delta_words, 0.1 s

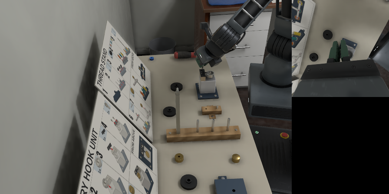R 159 672 1011, -31 79 52, 87 1 50, 8. Base. Camera 807, -5 63 77, 100 8 0

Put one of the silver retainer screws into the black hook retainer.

R left 3 down 8 away 5 tipaway 0 close 8 B500500500
